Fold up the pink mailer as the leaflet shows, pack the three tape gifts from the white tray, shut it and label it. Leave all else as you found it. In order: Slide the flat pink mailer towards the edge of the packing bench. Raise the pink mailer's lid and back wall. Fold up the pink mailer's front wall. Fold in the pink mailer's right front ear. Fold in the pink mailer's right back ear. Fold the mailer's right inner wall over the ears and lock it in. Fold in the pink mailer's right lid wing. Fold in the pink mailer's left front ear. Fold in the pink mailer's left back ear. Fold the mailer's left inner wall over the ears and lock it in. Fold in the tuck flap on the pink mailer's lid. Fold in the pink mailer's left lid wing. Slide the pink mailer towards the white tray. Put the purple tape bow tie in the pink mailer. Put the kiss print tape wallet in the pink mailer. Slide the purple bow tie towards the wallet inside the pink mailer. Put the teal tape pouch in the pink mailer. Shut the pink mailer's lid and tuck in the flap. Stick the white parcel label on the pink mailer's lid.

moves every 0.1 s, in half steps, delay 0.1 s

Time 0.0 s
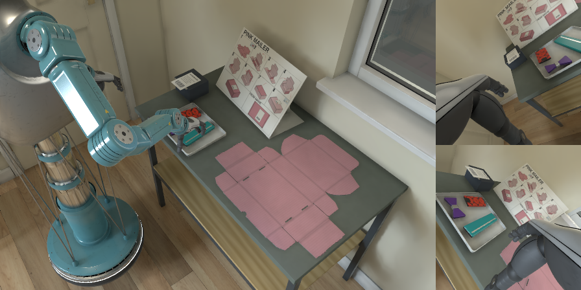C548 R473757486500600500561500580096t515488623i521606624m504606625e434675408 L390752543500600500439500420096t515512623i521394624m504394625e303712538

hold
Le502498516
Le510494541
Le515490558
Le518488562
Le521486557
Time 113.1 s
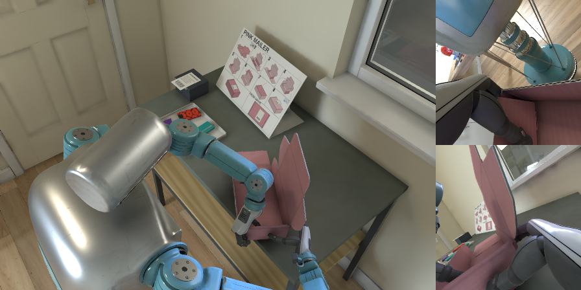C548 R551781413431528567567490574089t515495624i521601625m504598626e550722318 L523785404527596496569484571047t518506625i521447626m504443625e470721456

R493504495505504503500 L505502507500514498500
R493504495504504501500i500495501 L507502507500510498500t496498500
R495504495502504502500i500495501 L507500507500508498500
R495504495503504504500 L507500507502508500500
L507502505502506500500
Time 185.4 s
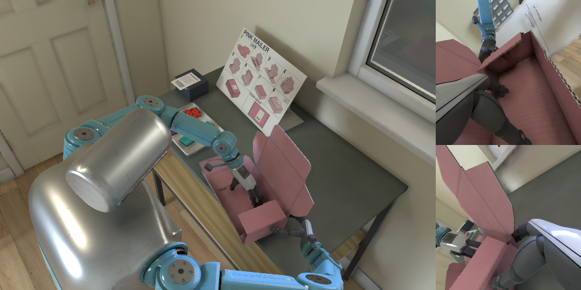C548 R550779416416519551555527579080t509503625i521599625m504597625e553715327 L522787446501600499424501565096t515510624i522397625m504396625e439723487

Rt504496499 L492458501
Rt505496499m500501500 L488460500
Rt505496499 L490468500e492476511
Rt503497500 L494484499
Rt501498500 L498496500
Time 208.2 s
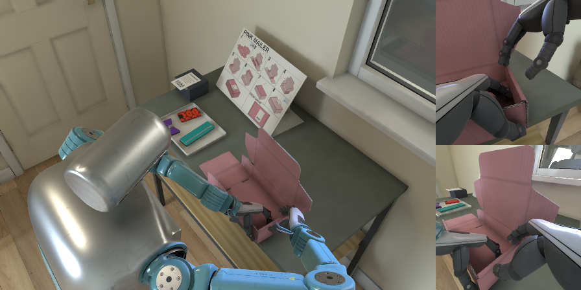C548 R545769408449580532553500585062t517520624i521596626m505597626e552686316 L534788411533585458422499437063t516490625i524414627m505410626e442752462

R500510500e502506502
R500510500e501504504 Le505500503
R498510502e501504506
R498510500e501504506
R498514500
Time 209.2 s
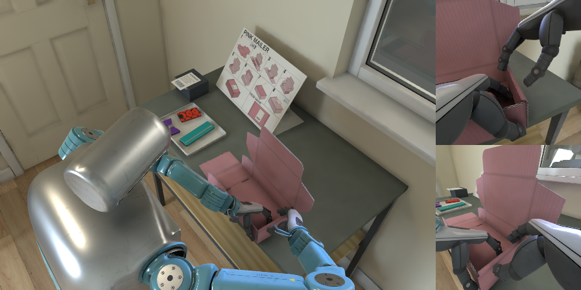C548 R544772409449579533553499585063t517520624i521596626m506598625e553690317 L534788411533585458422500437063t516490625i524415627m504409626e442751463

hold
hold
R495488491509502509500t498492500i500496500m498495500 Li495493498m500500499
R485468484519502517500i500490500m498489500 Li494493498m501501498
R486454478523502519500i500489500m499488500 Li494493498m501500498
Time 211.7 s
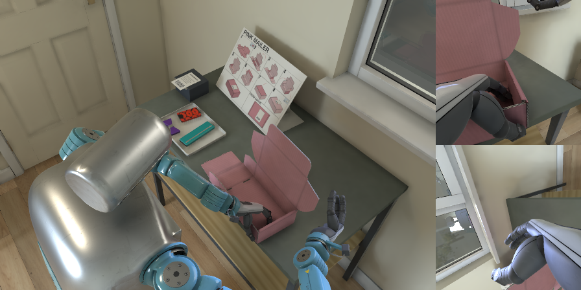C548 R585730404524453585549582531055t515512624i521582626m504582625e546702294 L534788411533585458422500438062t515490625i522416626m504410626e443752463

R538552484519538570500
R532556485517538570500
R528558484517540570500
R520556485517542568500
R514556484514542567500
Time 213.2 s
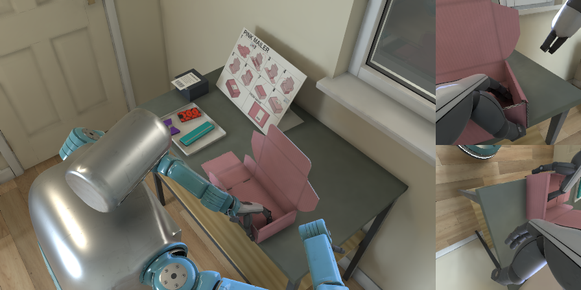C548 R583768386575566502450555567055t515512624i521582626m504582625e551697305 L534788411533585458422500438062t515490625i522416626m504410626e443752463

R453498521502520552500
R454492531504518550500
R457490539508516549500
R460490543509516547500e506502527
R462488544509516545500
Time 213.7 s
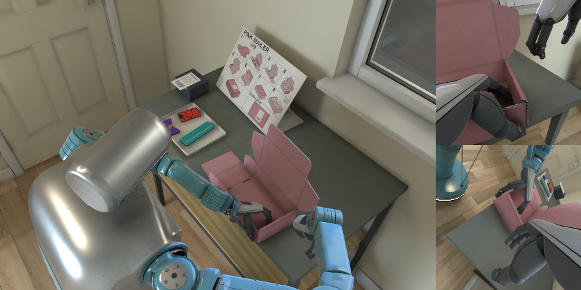C548 R569768393538593496443526578055t515512624i521582626m504582625e552696311 L534788411533585458422500438062t515490625i522416626m504410626e443752463

R462488544508514541500
R466494540507510535500
R471502537505506530500
R474514544503504522500
R479520550502502514500
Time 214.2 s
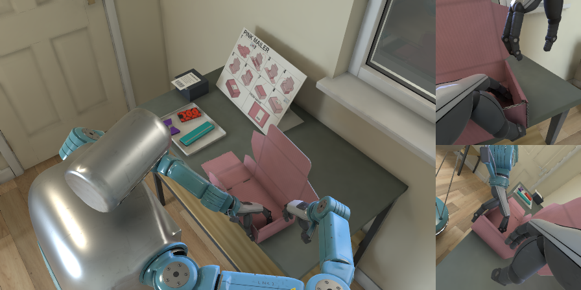C548 R559766404505600500446503584055t515512624i521582626m504582625e554700319 L534788411533585458422500438062t515490625i522416626m504410626e443752463

R489514534501502508500
hold
R502502500500500500500
hold
R500502502t500503500i500498500m500497500
R500502510506502497500t500505500i500495500m500495500
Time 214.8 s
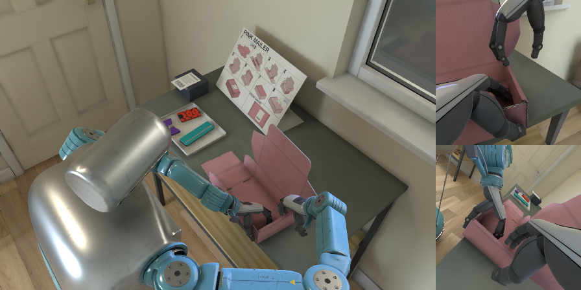C548 R557769410500600500447500585055t515512624i521582626m504582625e554703325 L534788411533585458422500438062t515490625i522416626m504410626e443752463

R501504518511504492500e499496496
R501514520514502486500t500504500i500495500m500495500
R499526520513500482500t500504500i500494500m500495500
R500540516513500480500t500504500i500494500m500495500
R502548514511500480500t500504500i500494500m500495500
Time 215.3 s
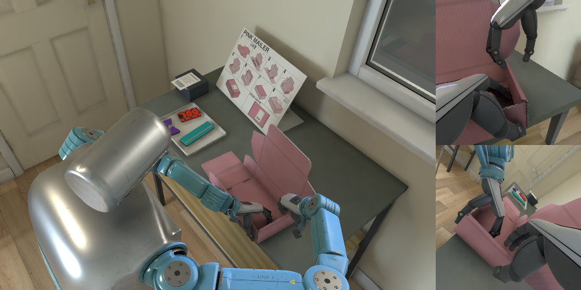C548 R557772415510599509448497585043t516517624i521576626m504575625e554703325 L534788411533585458422500438062t515490625i522416626m504410626e443752463

R503548510511500482500t499504500i500494500m500495500
R499544508510500484500t499504500i500494500m500495500e501510504
R499534506510500484500t500504500i500494500m500495500e501502506
R497522507508500489500t500505500i500494500m500495500
R497510505505500493500t500505500i500494500m500495500
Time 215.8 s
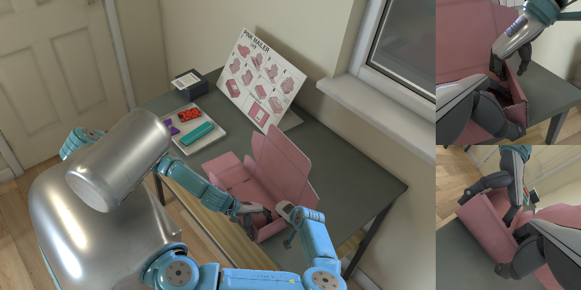C548 R557783418526595518448498585029t515523625i521566626m504568625e554707326 L534788411533585458422500438062t515490625i522416626m504410626e443752463

R498506502t500505500i500493500m500495500
Rt500505500i500493500m500495500
Rt500505500i500499499m500495500 Li498492499m500500499
Rt500505500m500495500 Lm500499499
Rt500505500m500495500 Li499494499m500499498
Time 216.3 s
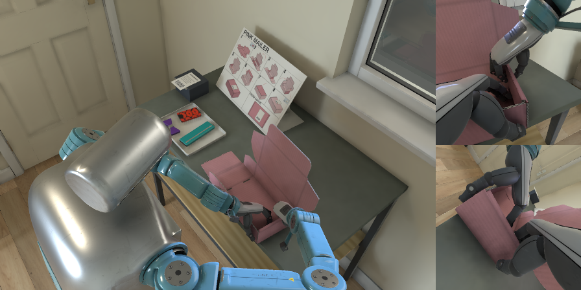C548 R557784419528594520447497585015t515530625i522559626m504560625e554707326 L534788411533585458422500438062t515490625i522415626m504409626e443752463

Rt500505500m500500499 Li500499500m499500499
Rt500505500 Lm498501500
Rt500505500i500501500m500501499 Li500501500m497503502
Rt500505500 Lm496506503
Rt500502499i500499500 Lm496507503
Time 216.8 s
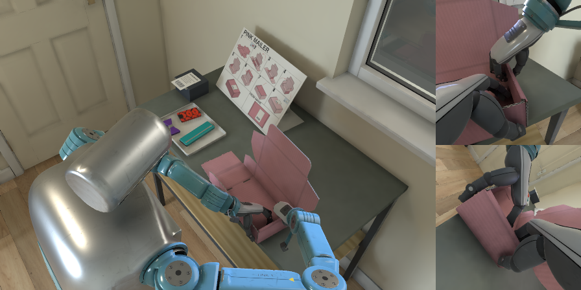C548 R557784419528594520447498585009t515536625i521561625m504560625e554707326 L534789411532585458422499438065t516489625i521410626m505408623e443752463

Rt500506498i499495499m500497499 Lm496507503
Rt501511496i499492498m500495498 Lm497506502
Rt501512495i499492497 Lm499505501
Rt502514494i500492497m500495498 L494512501m500503500
Rt503522490i499486495m500492497 L487496510499502506500t500499500m500501500
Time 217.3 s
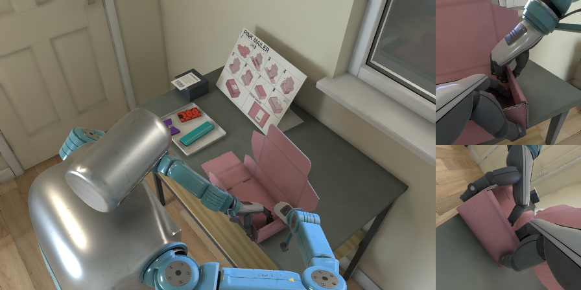C548 R557784418528594520448498585005t515539624i521559625m504560625e554707326 L534788411533585458422500438065t515490625i521411625m503410627e443752463

Rt503525489i499485494m500491496 L479476521499506504500t500501500m499500500
Ri499484494 L481460531502512502500t500503500i500498500m499497500
Rt503525488i500484493 L481454537508520501500t500511500i500493500m501491499
Rm501491496 L482446543512528498500t500516500i500488500m501486499e485446563
L481442547512534498500t500516499m501486499
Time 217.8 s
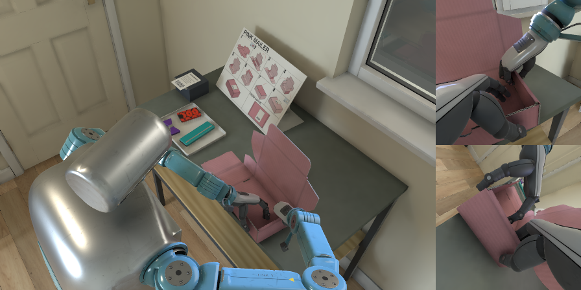C548 R557784419528594520447497585004t515540624i521558625m504559625e554707326 L530781417528586458417500445070t515493625i521408625m503408627e440747471

L481446547512534498500t500511498i500495500m501492499
L484456543514532498500t500505499i500497500m501498500
R498502498503500493500 L493474535514532498500m500501500
R498502498508500487500 L499492531512534500500t500501500m500501500
R496502499509500482500 L503498530512534500500
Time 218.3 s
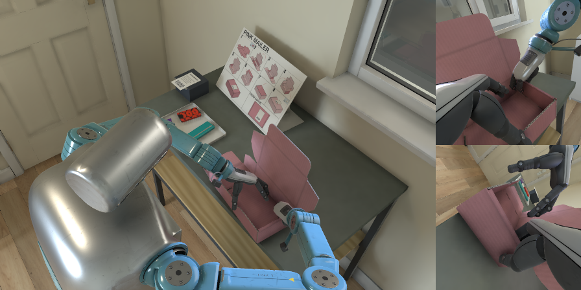C548 R557785419530593521448498585003t516540624i522558625m505559625e554706326 L525769429518591462404508473096t515510624i521397625m504396626e435732485

R496502499509500482500 L502500528514534498500
R496502499512498484500 L502500528516536496500
R498504498512498484500 L500500528514536498500
R498504498509500482500 L502500528514536498500
R498504498509500482500 L502502528514536498500
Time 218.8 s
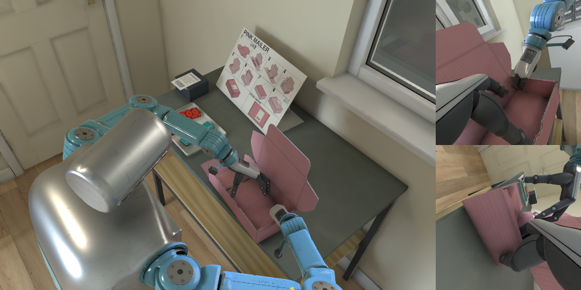C548 R556785419542586529447497585003t516540624i522558624m505559625e553711321 L525769436509595469401511503096t515510624i521398625m504396626e434723490

R498504498509500482500 L504508524514536498500
R498504498511500480500 L505516519514534498500
R498504498511500480500 L506526515516536498500
R500504498509500482500 L508532515516536498500
R500508498506500489500 L508536513514536498500
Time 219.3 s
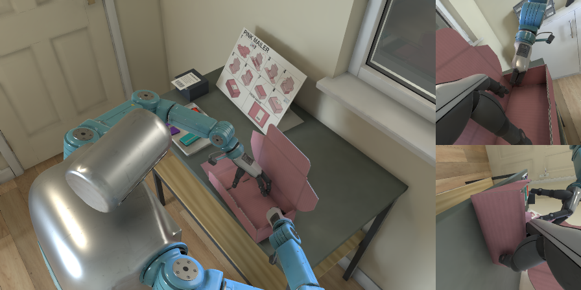C548 R556785418556574537447498585003t516540624i522558624m505559625e549723314 L526772443502598481408510539096t515510624i521398625m504396626e437719489

R500510500 L508536513514536498500
R502514500 L508536511516536498500e526508482
R502518500 L508534511516534496500e526506482
R502520500 L508532511514530496500
R502524500 L507530509510524498500
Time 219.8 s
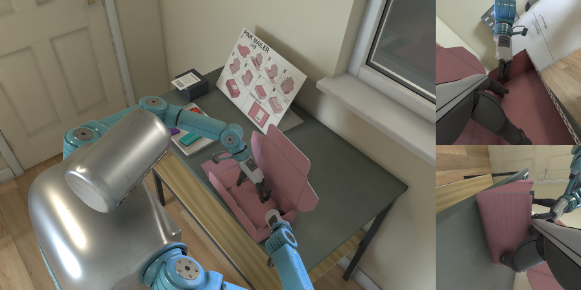C548 R556785419559570540447497585003t515540624i522557624m505558625e547726313 L528781446501600494426505567096t515510624i521398625m504396626e444722485

R502526500 L507532507506516499500
R502530500 L505538505504510499500
R502532500 L503540504
R502534500 L503538504
L501526504
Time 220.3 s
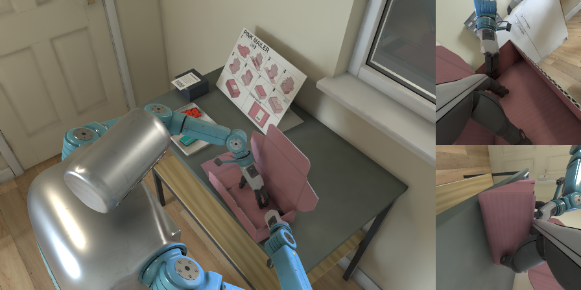C548 R556786419560569540447497585003t513539623i522557624m505558624e547727313 L529790448501600499436502577096t515510624i521398625m504396625e447727480

R504534499
hold
R504532499
Rt506524490i498488495m500493497 Lt499498501m498498501
R504534499t505519493i498491497m500495498
Rt505515495i499493498m500496499
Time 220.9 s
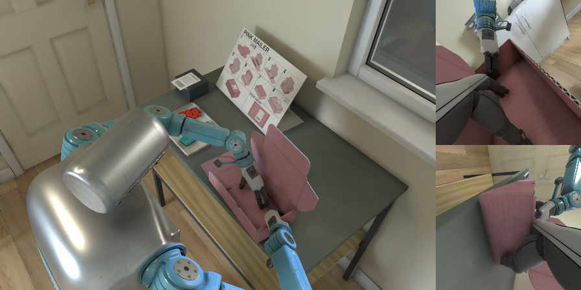C548 R556786419560570540447497585003t512539623i521557624m504558624e547727313 L529790448503600498436503577096t515511623i521398625m505397625e447728480

R504536499t505512496i500495499m500497499
R504536499t505511497i501496499m500498499 Lt499498501
R504536497t505510497i500497499 Lm498497501
Rt506509497i500498499m500499499 Lt499497501
R504534497t506509498m500499500 L501524504
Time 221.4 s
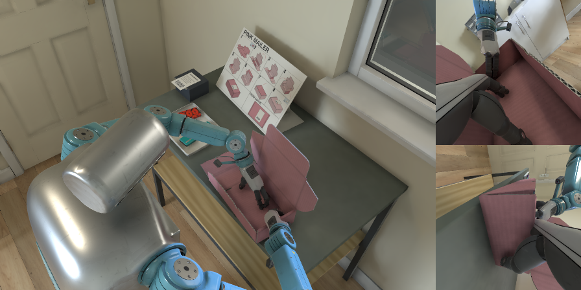C548 R555787419559571539447497585005t510538624i521557624m504558624e547727314 L529790448503600498436503577096t515511623i521398625m505397625e447728480

Rt506508498
Ri500499500
Rt505508498 Lm497497501
hold
hold
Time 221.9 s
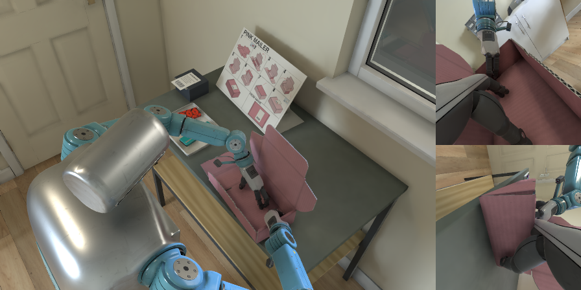C548 R555788418558572538447497585006t511537624i521558624m504558625e547727314 L529790448503600498436503577096t515511624i521398625m505397625e447728480

Lt499497501
Lm497496501
hold
Rt504507499m500499500
Rt502503500i500499500 Lt499497501
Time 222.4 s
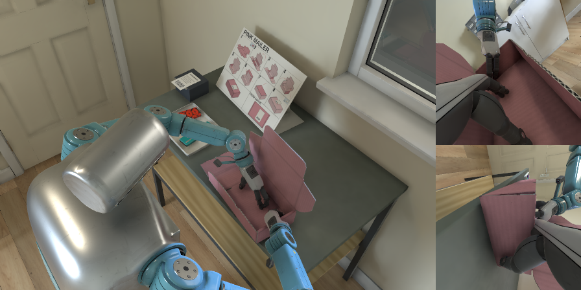C548 R555788418558572538447497585006t511537624i521558625m504558625e547727314 L529790448503600498437503577096t515510624i521398625m505397626e447728480

Rt500499500i500501500m500501500
hold
Rt500499499i500502500m500502500 Lm496495500
Rt500498500i500503500m500503500
Rt500496500i500505500m500505500
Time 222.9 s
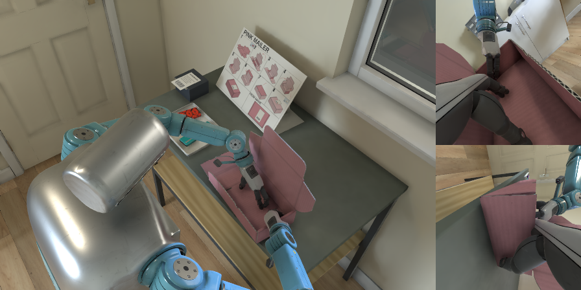C548 R555788419557573538447497585009t511535624i521559625m504559625e547726314 L529790448503600498437504577096t515510624i521398625m505397626e447728480

Rt502489500i500510500m500509500 Lt499496501
Rt503491500i500508501 Lm498498500
Rt503493500 Lt498496501m499499500
hold
Rt502499500 Lm500501500
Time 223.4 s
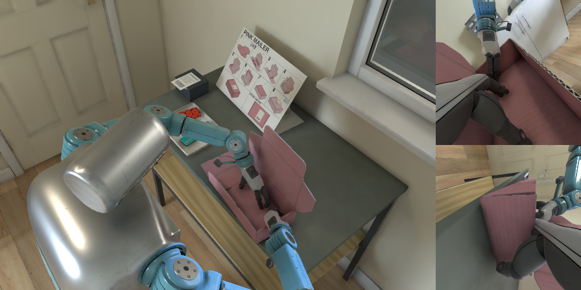C548 R555788419557573538447497585029t513525624i521569625m504569625e547726314 L529790448503600499436503577096t516511624i521398625m502393625e447727480

Rt501500500 Lt498497501m500500501
R506516497 Lt499495501i500501500m501503501
R506502497 Lt500493502i500502501m501504501
R501488496 Lt499495501i500501500
R497472494 Li500499500
R495464497 Lt499496501i500499500
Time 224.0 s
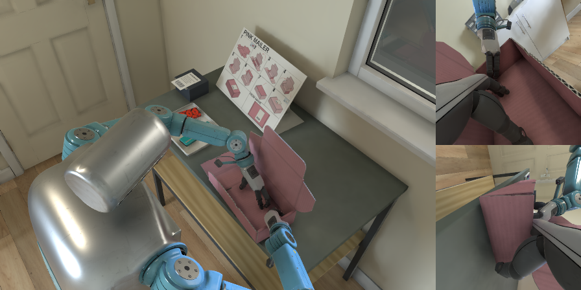C548 R555787418558572538447498585030t515524624i521569626m504569625e547726313 L530790448502600498436503577096t517511623i521400626m504394624e447727480

R493466497 Li500499500
R496480499 Lt499496501i500499500m500503501
R500494500 Lt498497501
hold
Li500498499m500502501
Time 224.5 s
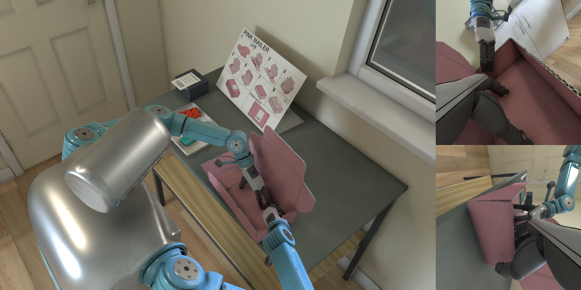C548 R554780417559570539447498585030t515524624i521569626m504569625e548723311 L530791448502600499436503577096t517512623i521399626m504394624e447727480

hold
Lt499493502i500501500m500504501
hold
R502504502 Li500499500
Lt498494501m500503501
Lt498495501i500497499
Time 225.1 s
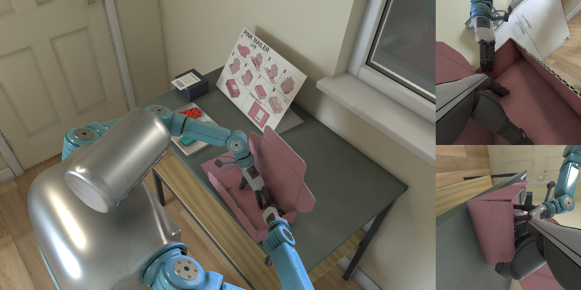C548 R554780417559570539447498585030t515524624i521569626m504569625e548723311 L530791448502600499436503577096t517512623i521401626m504395624e447727480

hold
hold
R495478495t500496500i500504500m500504500 Lt499496501m500503501
R488454490t500490500i500510500m500510500
R492446485501502504500t500485500i500514500m500515500 Lt499496501i500497499m500502501
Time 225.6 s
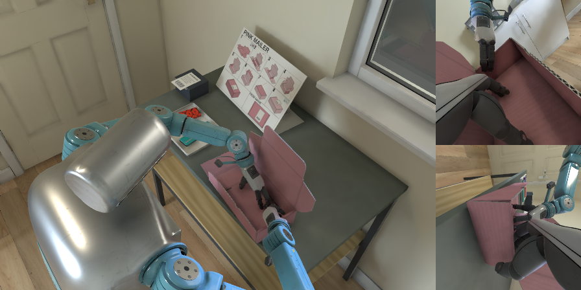C548 R553778416559570539447498585031t515524624i521570626m504570625e548723310 L530791448502600499436503577096t517512623i521400626m504394624e447727480

R497456482499504508500t500486500i500514500m500514500
R509472480500510514500 Lt498497501
R519486479503514522500
R526492474504516528500
R532492471503518530500
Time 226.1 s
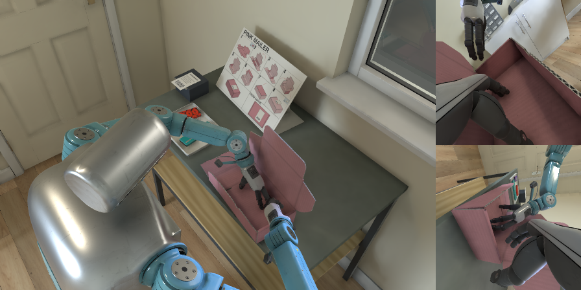C548 R553768411554576536453492588064t515508624i521587626m504587625e548716304 L530791448502600499436503577096t517512623i521400626m504394624e447727480

R532494471503520532500
R532496469503520532500
R534496469503520532500e494472475
R534494469503520532500
R534494469503520532500
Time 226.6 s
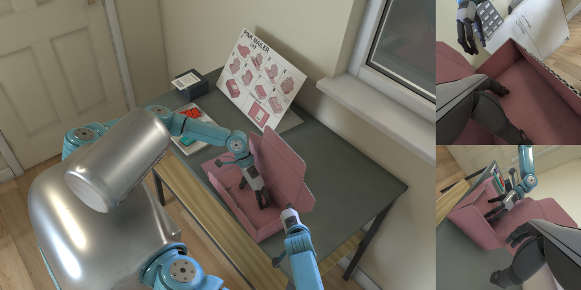C548 R560766402537588531474478594065t515507624i521587626m504587625e546710296 L530791448502600499436503577096t517512623i521400626m504394624e447727480

R532494469505520532500
R532496469505520532500
R532496473503520532500
R534496487503520532500
R533494503503520532500
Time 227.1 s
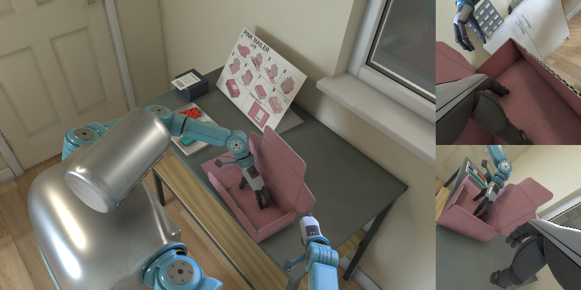C548 R568765394516594529499470596065t515507624i521587626m504587625e544706291 L530791448502600499436503577096t517512623i521400626m504394624e447727480

R534494523503520534500
R534494535503520534500
R534494539505520532500
R534494539505520530500
R534494539503520532500
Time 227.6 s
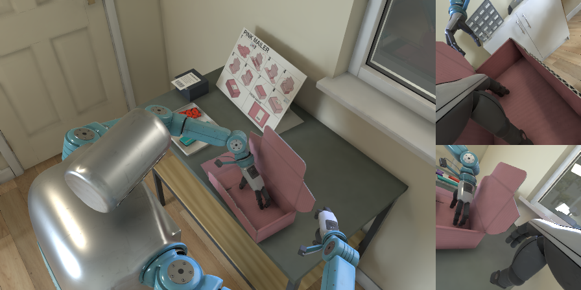C548 R575763399492594532525471592065t515507624i521587626m504587625e547707298 L530791448502600498436503577096t517512623i521400626m504394624e447727480

R534496539503520532500
R534496539503520532500e515502546
R534496539503520530500
R534494539505520530500
R530496540505520530500
